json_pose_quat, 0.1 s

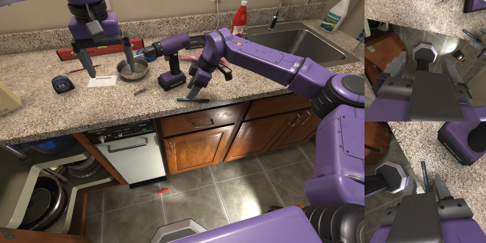R 596 -171 56, 10 36 -93, 96 -29 -1, 50. L 536 73 242, 0 0 -100, 0 -100 0, 94. Camera 122 -18 506, 59 -14 -80, -24 -97 0
{"right": {"position": [0.596, -0.171, 0.056], "rotation": [0.117, -0.789, -0.584, -0.152], "gripper": 0.050}, "left": {"position": [0.536, 0.073, 0.242], "rotation": [0.000, -1.000, 0.000, 0.000], "gripper": 0.094}}

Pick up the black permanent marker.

{"right": {"position": [0.597, -0.161, 0.028], "rotation": [0.117, -0.788, -0.585, -0.153]}}
